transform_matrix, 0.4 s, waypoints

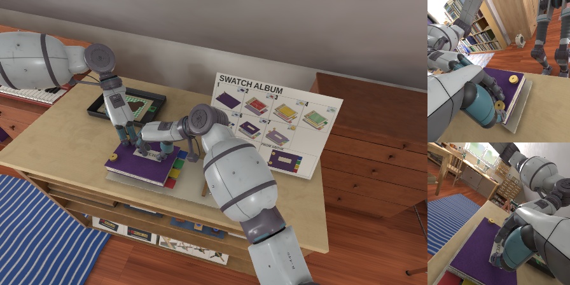R 696 2 99, -4 28 -96, -13 95 28, 26, tips 22 35 153, 30 81 154, 6 81 154. L 723 127 92, 0 2 -100, 53 85 2, 21, tips 22 -37 153, 34 -79 154, 8 -78 153. Base. Camera 369 -301 672, 61 19 -77, 37 -92 7
right matrix: -0.991 -0.127 -0.041 0.696 -0.133 0.951 0.280 0.002 0.003 0.283 -0.959 0.099; gripper: 0.026; thumb: 0.022 0.035 0.153; index: 0.030 0.081 0.154; middle: 0.006 0.081 0.154
left matrix: -0.850 0.526 0.001 0.723 0.526 0.850 0.019 0.127 0.009 0.017 -1.000 0.092; gripper: 0.021; thumb: 0.022 -0.037 0.153; index: 0.034 -0.079 0.154; middle: 0.008 -0.078 0.153
base: 0.000 0.000 0.000

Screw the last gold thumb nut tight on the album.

right matrix: -0.991 -0.127 -0.042 0.695 -0.133 0.950 0.283 0.002 0.003 0.286 -0.958 0.096; gripper: 0.030; thumb: 0.021 0.030 0.154; index: 0.030 0.082 0.155; middle: 0.006 0.082 0.154
left matrix: -0.986 -0.165 0.000 0.722 -0.165 0.986 0.004 0.126 -0.001 0.004 -1.000 0.093; gripper: 0.027; thumb: 0.022 -0.034 0.153; index: 0.034 -0.082 0.154; middle: 0.008 -0.082 0.154
